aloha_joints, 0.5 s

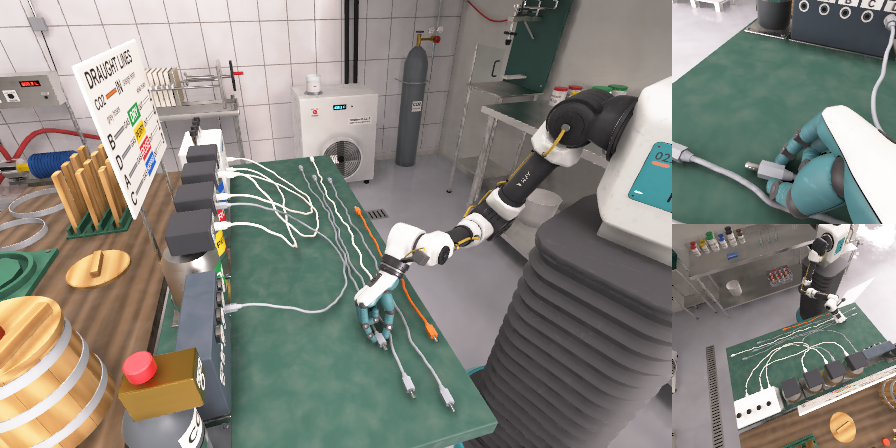R joints -4 22 113 28 -58 39, 466 -261 815, 18 50 -85, 94 -34 0, 5, tips 15 33 124, 17 60 126, 6 44 68, -9 40 60, -21 40 54. Torso joints 344. Base. Camera 826 83 1444, -48 -67 -56, -81 59 -1
[-0.064, 0.384, 1.969, 0.495, -1.014, 0.677, 0.05, 0.015, 0.033, 0.124, 0.017, 0.060, 0.126, 0.006, 0.044, 0.068, -0.009, 0.040, 0.060, -0.021, 0.040, 0.054, 0.344, 0.000, 0.000, 0.000]

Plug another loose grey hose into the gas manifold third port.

[-0.047, 0.416, 2.042, 0.482, -1.094, 0.752, 0.00, 0.016, 0.049, 0.119, 0.019, 0.045, 0.120, 0.007, 0.044, 0.063, -0.010, 0.042, 0.056, -0.021, 0.041, 0.052, 0.344, 0.000, 0.000, 0.000]
